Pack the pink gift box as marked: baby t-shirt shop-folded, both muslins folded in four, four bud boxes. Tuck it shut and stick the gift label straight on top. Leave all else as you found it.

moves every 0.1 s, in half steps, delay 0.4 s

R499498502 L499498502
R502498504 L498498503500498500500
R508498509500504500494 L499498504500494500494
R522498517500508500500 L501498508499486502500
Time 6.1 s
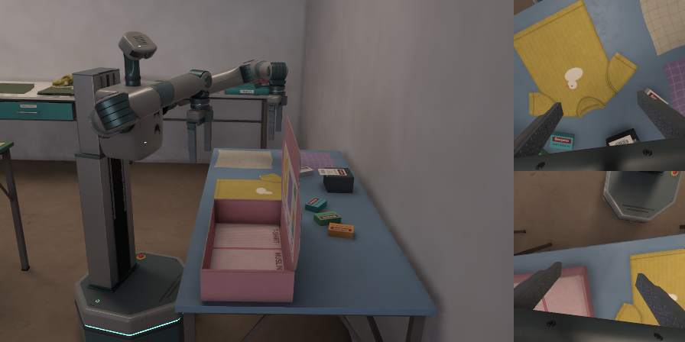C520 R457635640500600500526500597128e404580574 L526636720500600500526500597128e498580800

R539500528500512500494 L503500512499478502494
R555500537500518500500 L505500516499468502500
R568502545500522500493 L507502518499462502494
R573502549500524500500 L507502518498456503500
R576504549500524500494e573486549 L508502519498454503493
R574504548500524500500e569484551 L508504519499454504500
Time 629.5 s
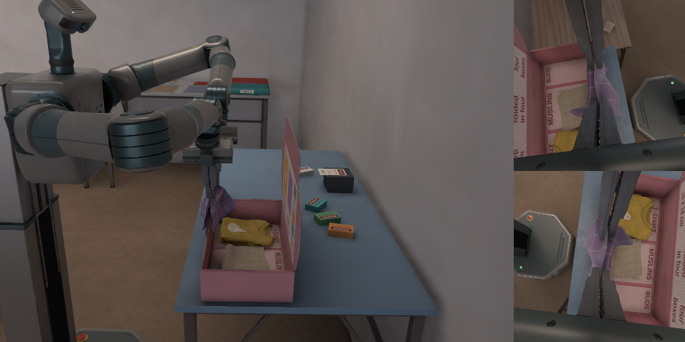C520 R476633549502596529600498499003e453563447 L476633567501589454400501500003e467547678

R559502505500498477500 L556502506500496477500e501498496
R559502505500498477500 L556504503500496477500e504502495
R556506506500498474500 L556506503500498474500e505508496
R558510504501498473500 L555510504499500472500e507516498
R554516502500500470500 L553514503500500470500
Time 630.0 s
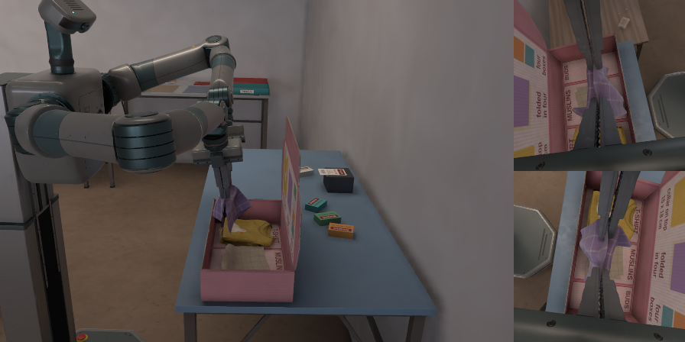C520 R486634550513595530599486501003e454564449 L486634568513588454401514499003e466547679

R552520502500500470500 L552520502500500470500
R550524501500500470500e503526500 L550524501500498470500
R549526502502500471500 L550528501500500470500
R546530503501500473500 L544530502500500474500
R542532502500500477500 L542534502500500477500e514552495
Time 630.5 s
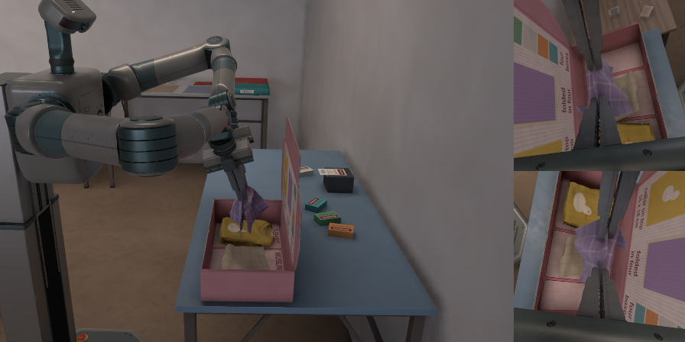C520 R499636551529591530595469503003e455567450 L498635569529584454405532498003e467548678

R537536501500500480500 L539536502500498480500
R534540501501500483500 L534540501501500483500
R527540501501500486500 L529540502499500484500
R524536501501500488500 L524536501500500487500
R516526502500500490500 L516528502
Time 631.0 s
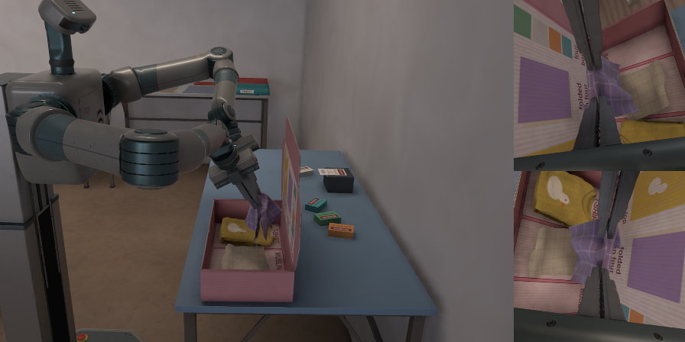C520 R509642551546583530587451502003e456573450 L509642569544577454413549498003e470558678

R509518502 L510518503499500494500
L504508501
L500502500500500497500
R499500502
L497498500
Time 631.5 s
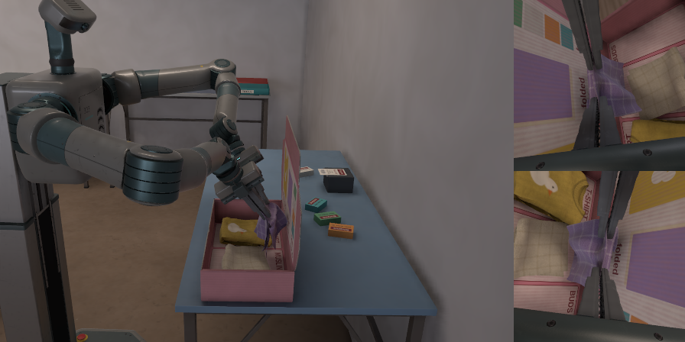C520 R515650551554578531582443502003e457581450 L515650569552572454418557498003e472568678

hold
hold
hold
hold
hold
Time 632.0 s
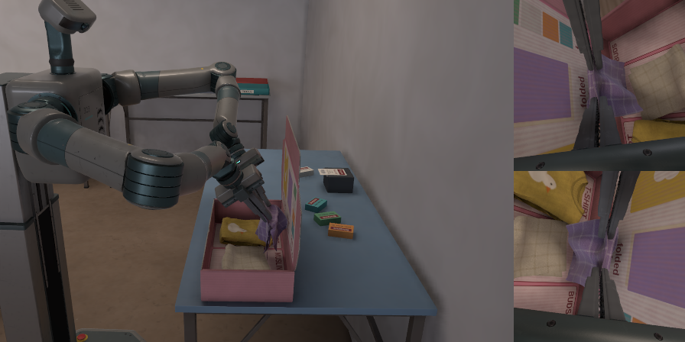C520 R516651551555578531581441502003e457583450 L516651569553572454419559498003e472570678

hold
R500500500 L500500500
R503502500 L502502501
R507508501 L507508501
R512512501 L512514501
R514518501 L514518501
R516522502 L516522502e505510491
R514524501 L516526502e505514491
R514526501 L513528503
R510530500e505516509 L512530501
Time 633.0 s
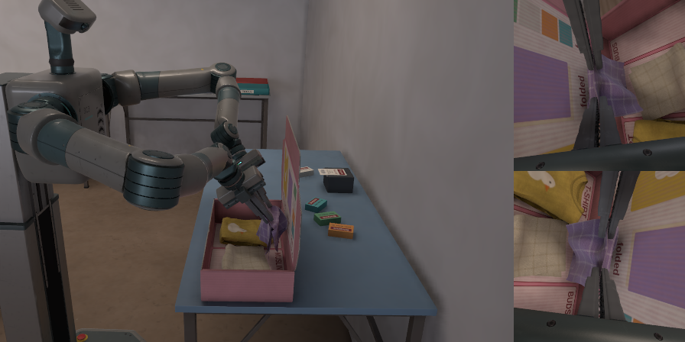C520 R517653551555578531581442502003e457583451 L517652569553572454419559498003e472571678

R509530502 L507528501
R507530501500500500500 L504530501499500502500
R503532500500500503500 L504532501500500503500
R502532501 L504532501
R500530500499500504500 L502530501500500503500
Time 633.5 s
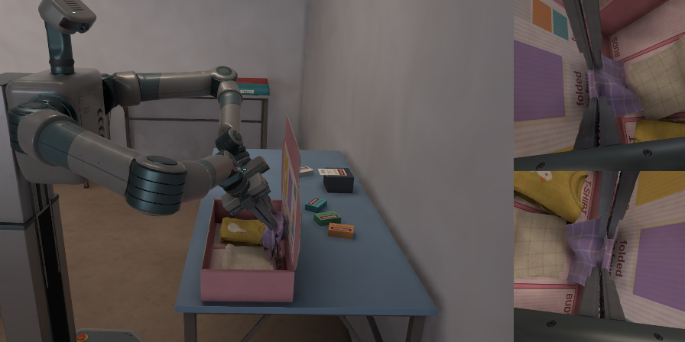C520 R521658551555578531581442502003e458587452 L520658569553572454419559498003e473574676

R494524501499500507500 L494524501499500507500
R484514501500500510500 L484514501500500510500
R474506500500500510500 L474504500499500512500
R467498500500500510500e500496500 L467498500500500510500e502482494
R464496500500500510500e501484498 L463496499500500510500
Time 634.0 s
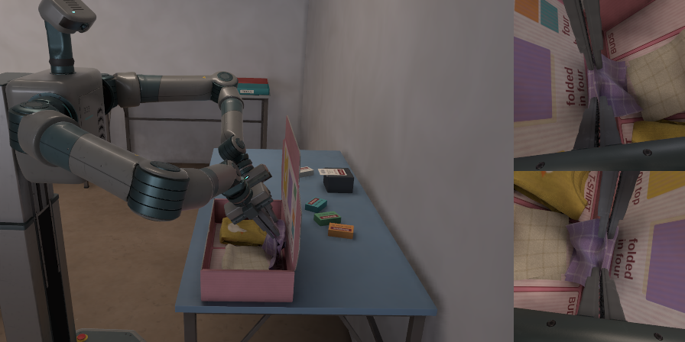C520 R522665551554578531582443502003e458590453 L522665569552573454418557499003e473579675

R462494501500500510500 L462496501500500510500
R462494501500500510500 L462496501501500511500
R462496501499500512500 L462496501501500511500
R462498501499500512500 L462496501500500510500
R462498501499500512500 L462498501499500512500
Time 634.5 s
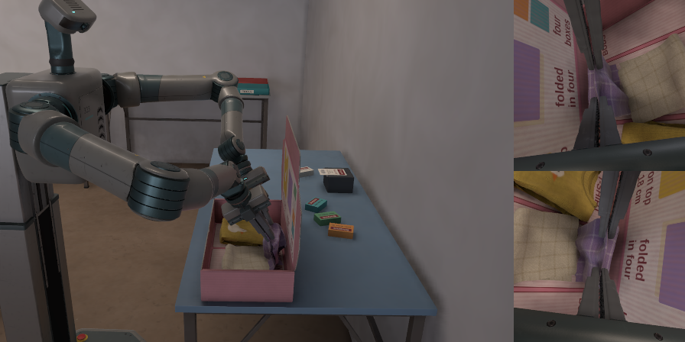C520 R518667551548582531586449502003e458589453 L517666569546576454414551498003e473577675

R463502499500500510500 L462502501499500512500
R463504499500500510500 L463504499500500510500
R466506499500500510500 L466508499500500510500e502496494
R470508500500500510500 L470508500501500508500e502498494
R477506500 L477506500499500507500e502494494
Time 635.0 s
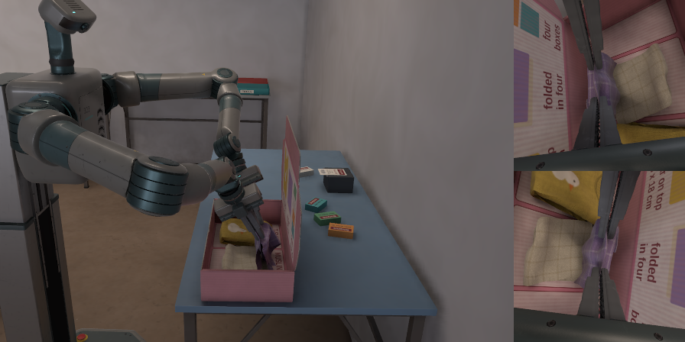C520 R510667551542586530590456502003e458587452 L510666569540579454410545498003e473575675

R483504502 L482504501
R489502501500500503500
hold
hold
hold
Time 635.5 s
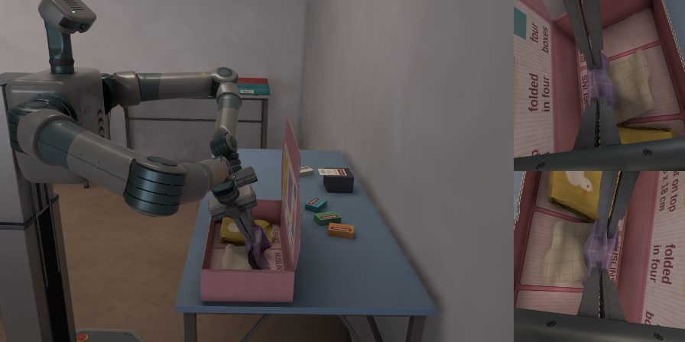C520 R504668551536588530592462502003e457587451 L504668569535582454408538498003e473574675

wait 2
R496498502 L494500501
R492500501499500502500 L492500501500500503500
R484502501499500504500 L484502501501500506500
R477504500500500510500 L477504500500500510500
R470506500500500513500 L470506500500500513500
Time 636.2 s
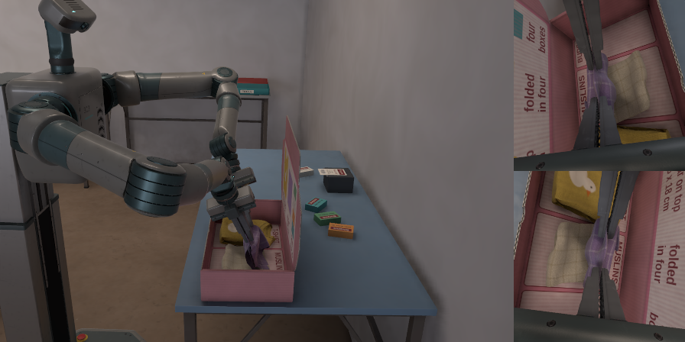C520 R503669551535589530593463502003e457587451 L502668569534582454407537498003e473574675

R467508500501500516500 L467508500499500514500
R464512500501500516500 L464512500499500514500
R464514500499500517500e505498506 L464514500499500517500
R466516501499500517500e507496508 L467516500499500517500
R469518501499500517500 L467516500499500517500
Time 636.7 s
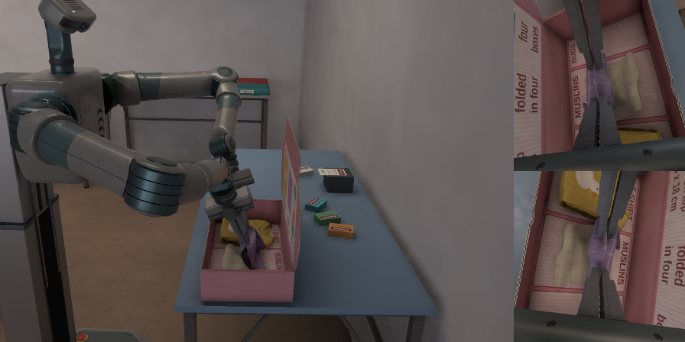C520 R499670551530590530595468502003e457587451 L499669568529584454405532498003e473574675

R469518501499500517500 L470518500501500516500e505494484
R470520500499500514500 L470520500501500516500e505494486
R472520501499500514500 L473522499499500514500e505496486
R477520500500500513500 L476520502499500514500e503502492
R482516501500500510500 L480516502e503504490
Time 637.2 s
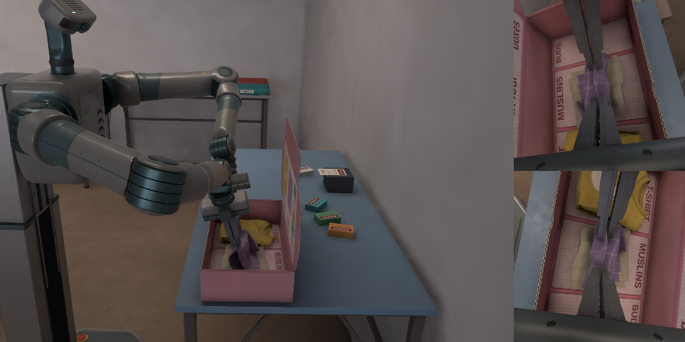C520 R493673551519593530598479502003e458586452 L492673568519586454402521498003e473574674

R487510500499500507500 L486510502499500507500e502502494
Le502498494
hold
R496500502
L497500500
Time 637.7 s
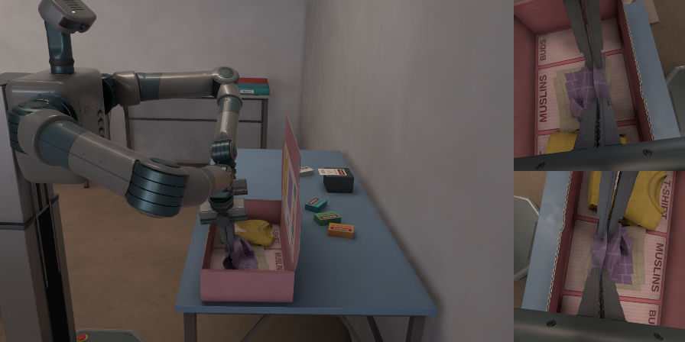C520 R488677551510595530599489502003e458588453 L488677568511588453401512498003e474574672

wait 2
R500494500 L500494500
R503488500 L502488501
R509478502500500503500 L509478502500500503500
R514468501 L512470501
R516458502499500504500 L516458499499500504500
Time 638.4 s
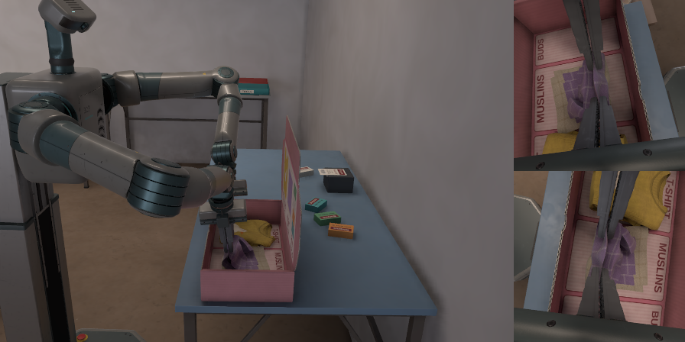C520 R488678551509595530599490502003e458588453 L487677568510588453401510498003e474573672

R517450501499500504500 L516450499499500504500
R514446501499500507500 L514444501499500507500
R512442501499500507500 L512442501499500507500
R507442501501500508500 L507442501501500508500
R504440501499500507500 L504440501500500510500
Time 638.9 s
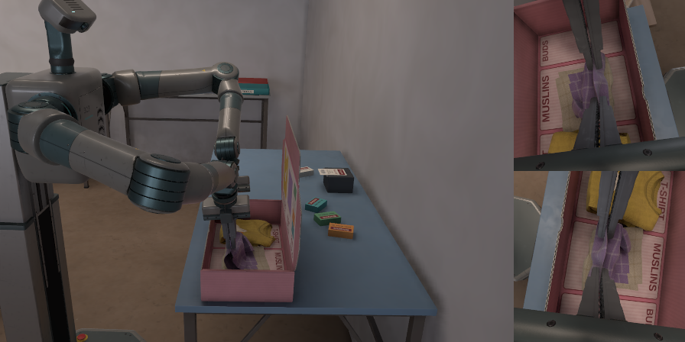C520 R490674551508595530600491502003e459585453 L489673568509588453400509498003e474569672

R504440501499500507500 L502440501500500510500e492474507
R499440502499500507500e505464509 L500440500
R496440502 L496440502499500504500
R492440501 L492440501
R489440501 L487442500
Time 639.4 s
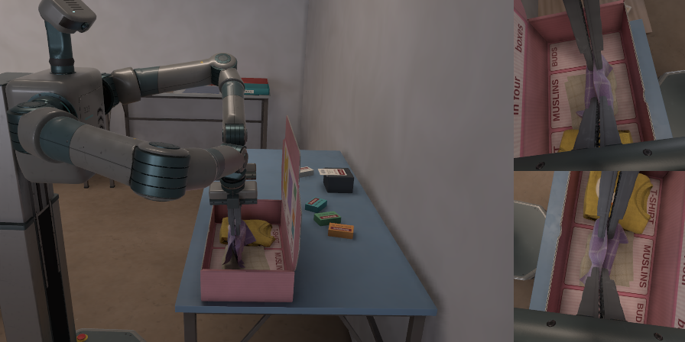C520 R493662551503595530600496502003e459579454 L492662568504588453400504498003e473561673

R484442501499500502500 L484442501
R483446499 L483448499
R483454499 L482454501
R487466500 L484464501
R489476501 L489474501
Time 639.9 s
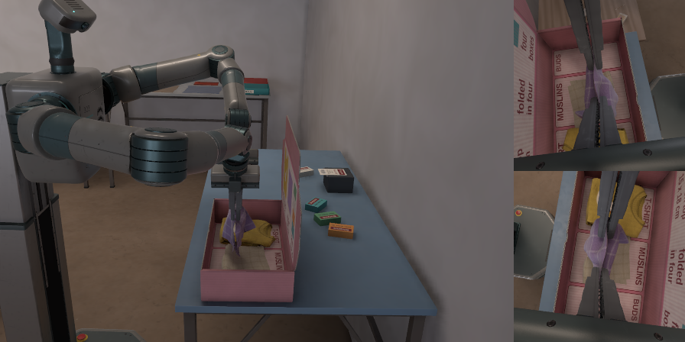C520 R492650551500596530600499502003e459572454 L492650568501588453400500498003e470554675

hold
R494492501
R497496500
L497498500
hold
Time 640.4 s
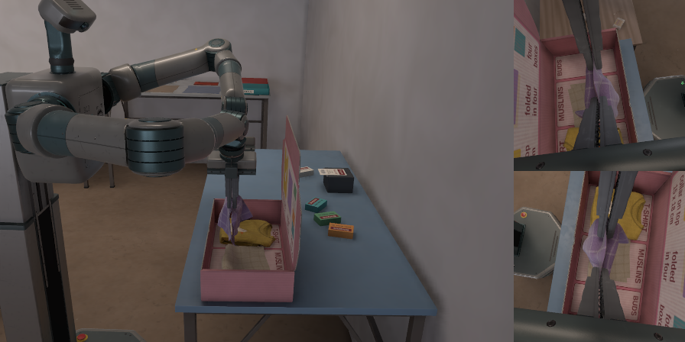C520 R490642551499596529600500502003e458567453 L489641568501588453400500498003e468549676

hold
hold
hold
hold
L497498500
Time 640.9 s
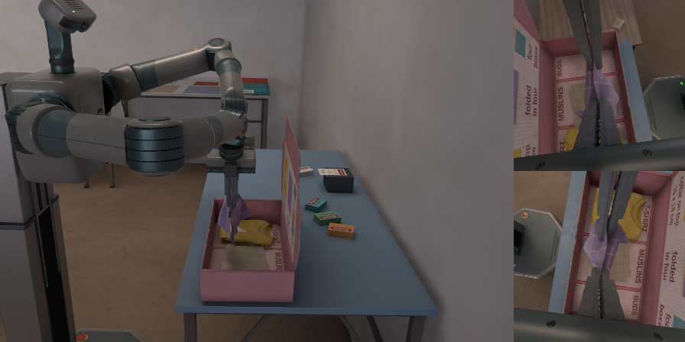C520 R489641551499596529600500502003e458567453 L489640568501588453400500498003e468549677

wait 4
L499498502500500500510
L498498503502500501527
L497498508503500500500
L497500510503500500522
L496502515503500500500
L497506518504500501508
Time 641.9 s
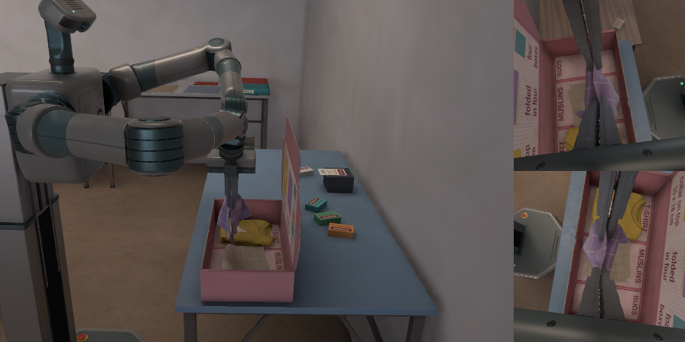C520 R489641551499596529600500502003e458567453 L489640568501588453400500498008e468549677

L498508516
L497508513503500500500
hold
hold
hold
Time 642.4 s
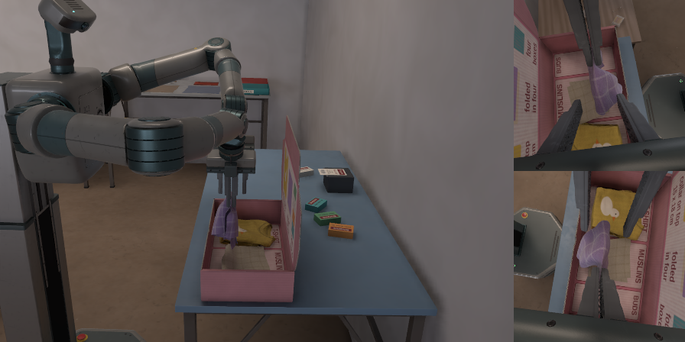C520 R489641551499596529600500502003e458567453 L489641570501589455400500498060e468548677

hold
hold
hold
hold
hold
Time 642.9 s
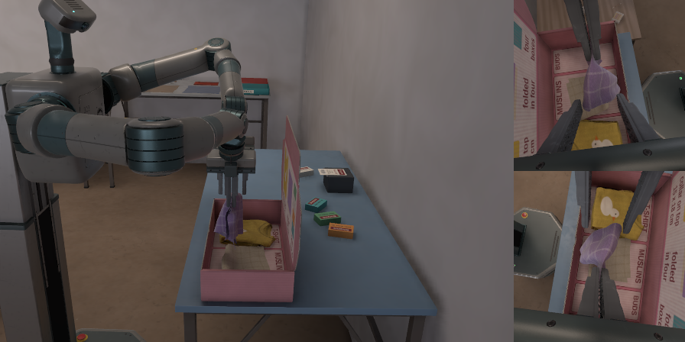C520 R489641551499596529600500502003e458567453 L489642572501590456400500498060e468549678

hold
hold
hold
hold
hold
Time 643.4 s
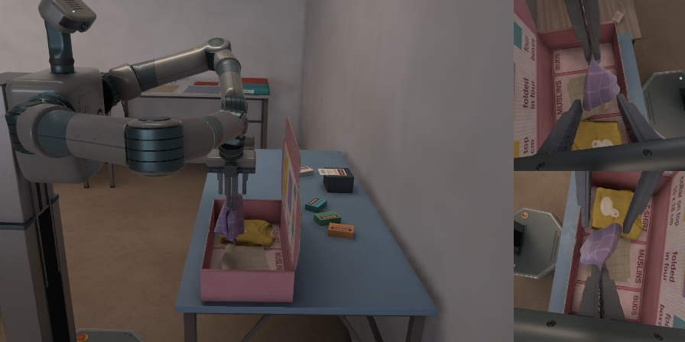C520 R489641551499596529600500502003e458567453 L489642572501590456400500498060e468549678

hold
hold
L499498502498500499500
L499498504496500499507
L499498507487500500500
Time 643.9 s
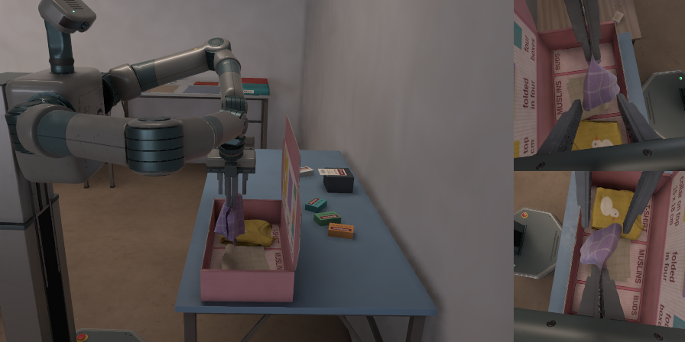C520 R489641551499596529600500502003e458567453 L489642572501590456400500498060e468549678

L500498510480500500508
L501500508473500499500
L501502506468500498503
L501506498466500499500
L499512492466500499500
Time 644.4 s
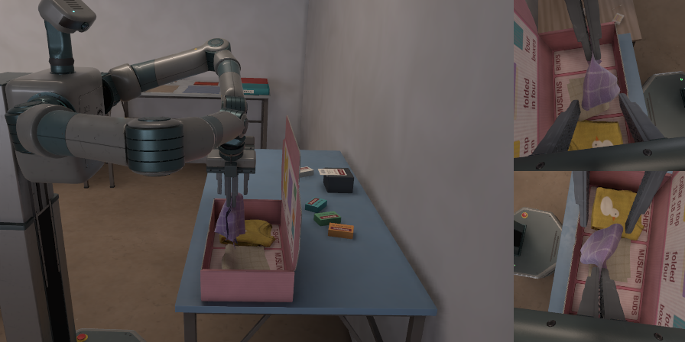C520 R489641551499596529600500502003e458567453 L489642572501589454400500498067e467550680

L499518482467500500500
L501522476473500499500e496572522
L501524473477500500500e502564504
Re502500501 L500522474483500499500e502550497
L498516480487500500500e503540500
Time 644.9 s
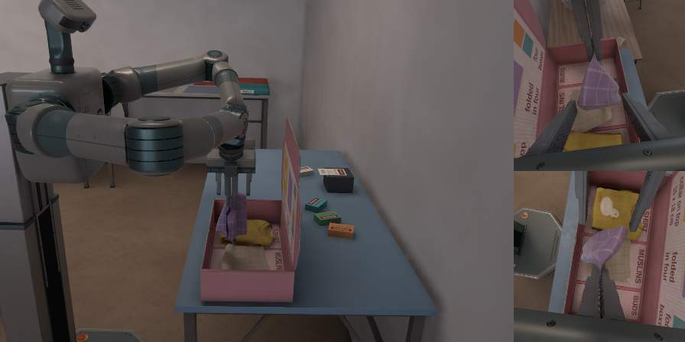C520 R489641551499596529600500502003e458567453 L489643573501577436400500498078e463563692

L498510486e503530500
L496504492496500499500
hold
L497500498
hold
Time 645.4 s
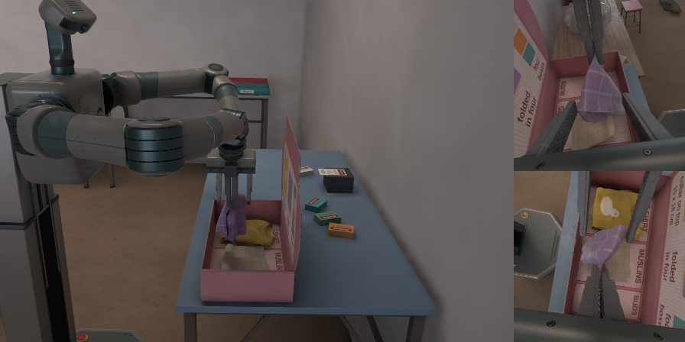C520 R489641551499596529600500502003e458567453 L490648568501566425400500498078e463574694

hold
L497498500
hold
hold
hold
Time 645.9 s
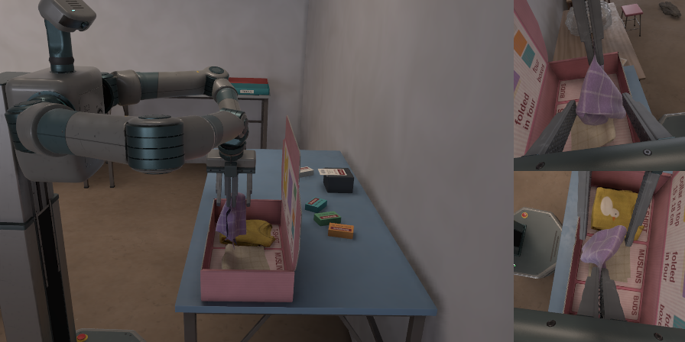C520 R489641551499596529600500502003e458566453 L490649567501564423400500498078e463576694

hold
L497498500502500501500
L497498500503500502497
L497498500504500505500
L499498502505500509493
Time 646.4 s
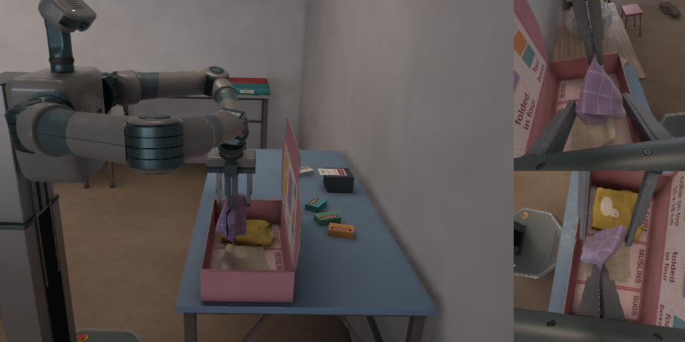C520 R489641551499596529600500502003e458566453 L490649567501564423400500498078e463576694

L499496502507500513500
L498496503509500515495
L498496503511502516500
L495496504511502516496
L496496502511502516500
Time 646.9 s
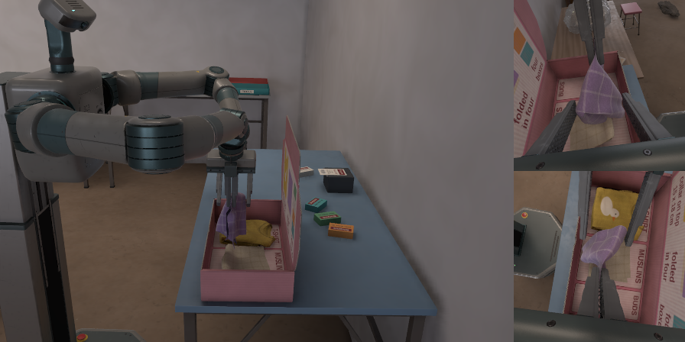C520 R489641551499596529600500502003e458566453 L490649567500566425400497498074e464576694

L496496502509502517497
L496498502509500517500
L495498504511500516477
L494498501507500511500
L494498501505502506500
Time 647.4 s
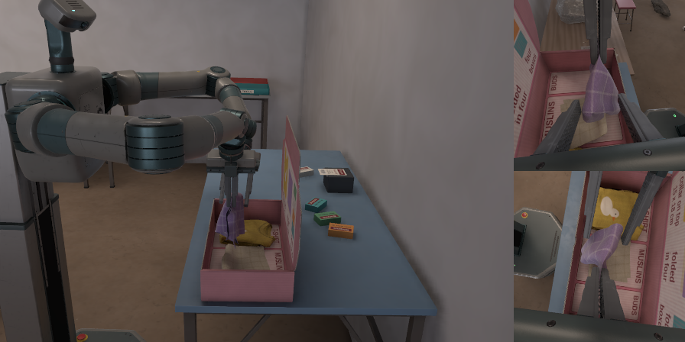C520 R489641551499596529600500502003e458566453 L490648568491570430401486498065e465576691

L497498500
hold
hold
L497498500500500500490
L497498500500500500490
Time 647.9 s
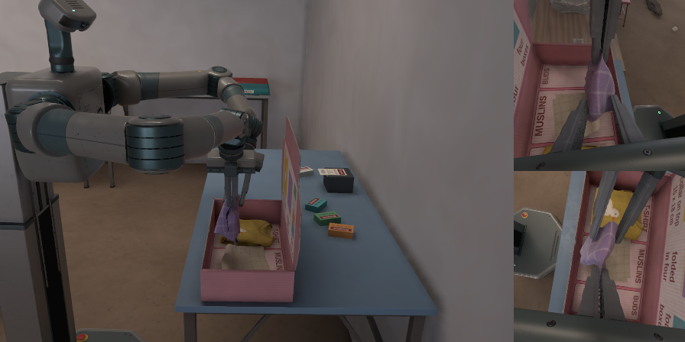C520 R489641551499596529600500502003e458566453 L489648568484573434403476498039e467575688

L497498500500500500490
hold
hold
hold
L497498500500500500493
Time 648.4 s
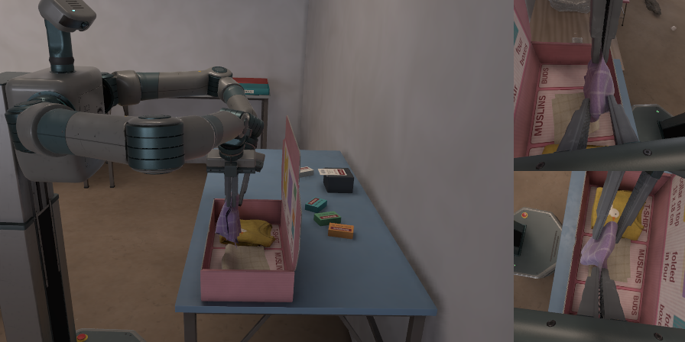C520 R489641551499596529600500502003e458566453 L489648568483573434403476498029e467575687

hold
hold
hold
hold
hold
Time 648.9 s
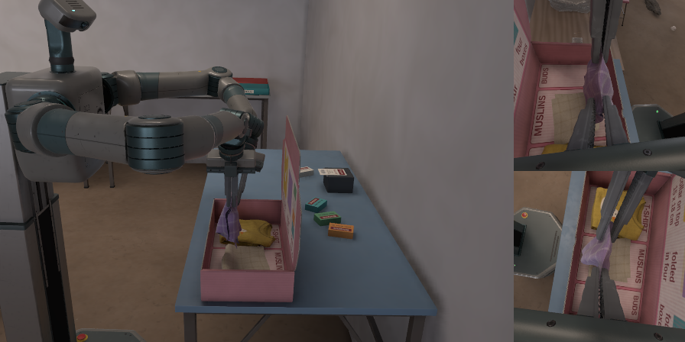C520 R489641551499596529600500502003e458566453 L489648568483573434403476498014e467575687

hold
hold
hold
hold
hold
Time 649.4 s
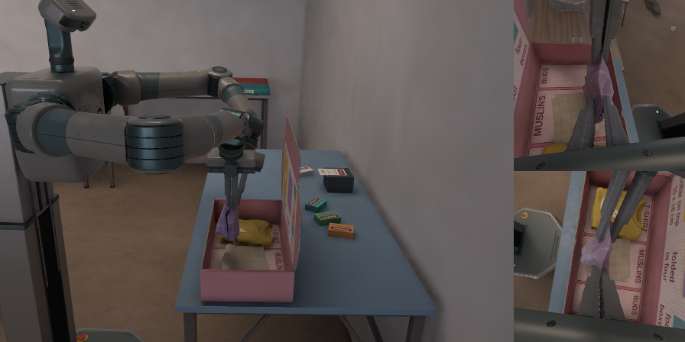C520 R489641551499596529600500502003e458566453 L489648568483573434403476498014e467575687

L499500502500500500493
L499500502500500500493
L497498500500500500494
L497498500500500500494
L497498500498500499495
hold
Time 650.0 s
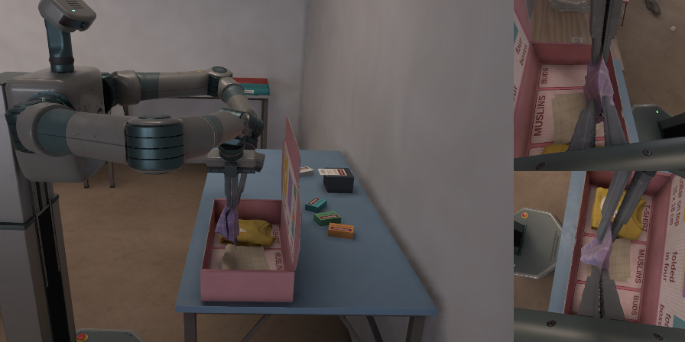C520 R489641551499596529600500502003e458566453 L489648568483573434403476498011e467575687

hold
hold
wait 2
L497496500503500500500
L498496503505500496500
L496492505509500492500
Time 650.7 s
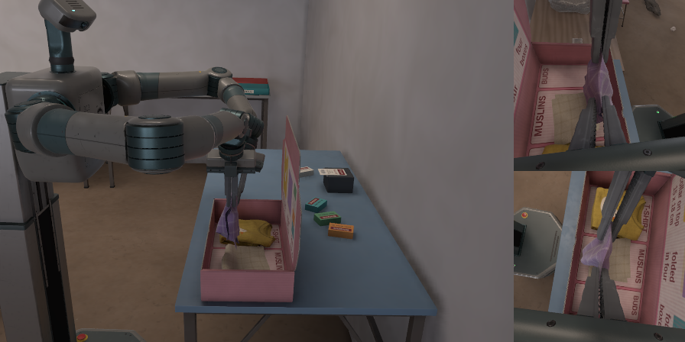C520 R489641551499596529600500502003e458566453 L489648568483573434403476498011e467576688

L497488508511502486500
L497484508515502481500
L497482508519504479500
L497480508522502479500e506420466
L497480508523502480500e504420465
L494482508521502483500e503426464
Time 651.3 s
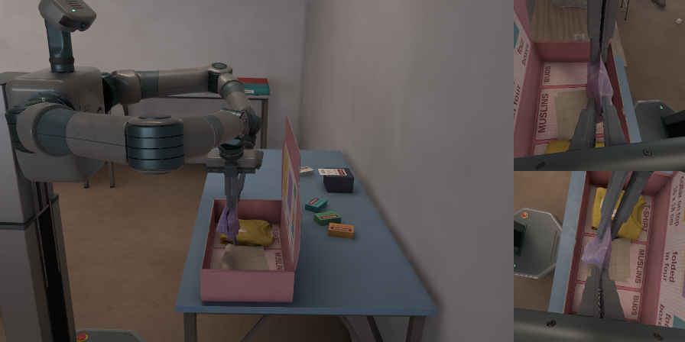C520 R489641551499596529600500502003e458566453 L489647569486577438402481498011e468572687

L495482506519502485500
L496486505514500488500
L498488503512500491500
hold
L498496503
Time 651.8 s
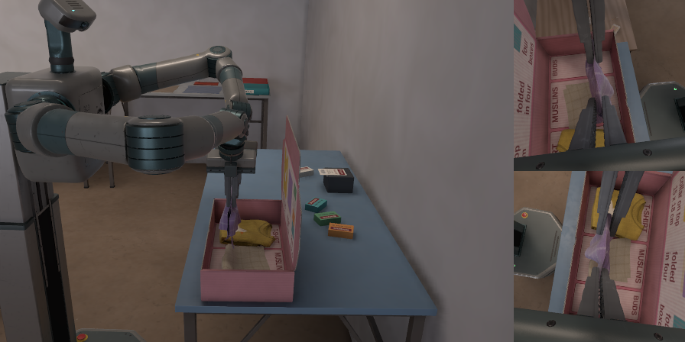C520 R489641551499596529600500502003e458566453 L489644570497586449400495498011e468556681

hold
hold
hold
hold
hold
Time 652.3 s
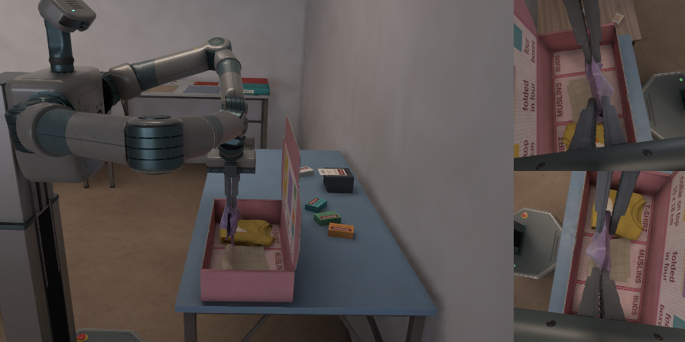C520 R489641551499596529600500502003e458566453 L489642571501589455400500498011e468548677

hold
hold
R502498501501500498500 L502498501500500497500
R507500501501500496500 L506500502
R516500499501500493500 L514500501501500493500
